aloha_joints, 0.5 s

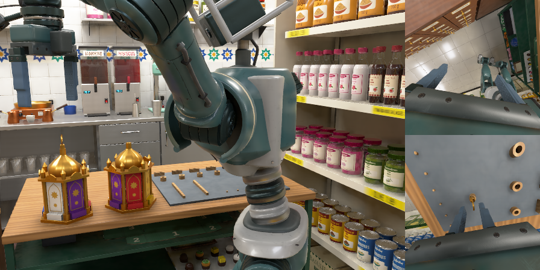R joints 71 110 -105 77 106 -60 -76, 156 -705 104, 0 0 -100, 61 -79 0, 30. L joints 9 124 20 109 133 -102 28, 305 359 484, 0 0 -100, 0 -100 0, 110. Torso joints 439. Base. Camera -164 897 538, 31 -93 -19, -95 -32 -1
[0.153, 2.170, 0.344, 1.909, 2.319, -1.782, 0.483, 1.00, 1.231, 1.923, -1.832, 1.339, 1.847, -1.047, -1.334, 0.28, 0.439, 0.000, 0.000, 0.000]

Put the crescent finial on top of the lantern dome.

[0.153, 2.171, 0.344, 1.909, 2.319, -1.782, 0.483, 1.00, 1.239, 1.851, -1.972, 1.283, 1.917, -0.920, -1.368, 0.27, 0.439, 0.000, 0.000, 0.000]
